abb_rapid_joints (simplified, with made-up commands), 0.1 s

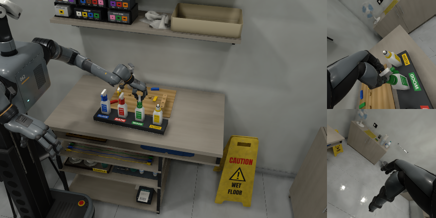R joints -32 78 67 135 92 -88 28, 390 -409 1390, 0 0 -100, 100 0 0, 96, tips 17 -13 122, 29 106 123, 6 107 125, -18 107 121. L joints -4 58 -17 113 20 -64 47, 520 408 1037, -3 14 -99, -97 -23 0, 9, tips 17 -32 123, 24 -57 125, 6 -58 124, -14 -42 56. Torso joints 859. Base. Camera 858 -987 2051, -11 79 -61, 99 16 4
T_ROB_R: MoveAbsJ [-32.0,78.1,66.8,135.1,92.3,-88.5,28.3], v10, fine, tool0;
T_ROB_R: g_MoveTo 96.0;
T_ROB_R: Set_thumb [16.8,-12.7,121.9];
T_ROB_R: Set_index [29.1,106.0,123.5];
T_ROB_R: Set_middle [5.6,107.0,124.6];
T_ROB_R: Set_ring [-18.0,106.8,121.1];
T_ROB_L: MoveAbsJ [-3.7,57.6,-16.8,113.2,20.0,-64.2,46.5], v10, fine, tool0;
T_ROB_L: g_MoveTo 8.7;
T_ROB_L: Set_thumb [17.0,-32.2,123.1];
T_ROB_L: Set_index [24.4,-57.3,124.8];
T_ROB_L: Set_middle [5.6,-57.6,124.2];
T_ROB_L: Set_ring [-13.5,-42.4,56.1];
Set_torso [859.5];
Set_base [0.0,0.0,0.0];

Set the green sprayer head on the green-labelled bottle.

T_ROB_R: MoveAbsJ [-32.0,78.2,66.7,135.1,92.2,-88.4,28.4], v10, fine, tool0;
T_ROB_L: MoveAbsJ [-3.6,57.5,-16.8,113.1,20.0,-64.2,46.5], v10, fine, tool0;
T_ROB_L: g_MoveTo 11.0;
T_ROB_L: Set_thumb [17.0,-31.7,122.9];
T_ROB_L: Set_index [24.4,-58.2,124.8];
T_ROB_L: Set_middle [5.6,-58.6,124.2];
T_ROB_L: Set_ring [-13.3,-42.0,56.9];
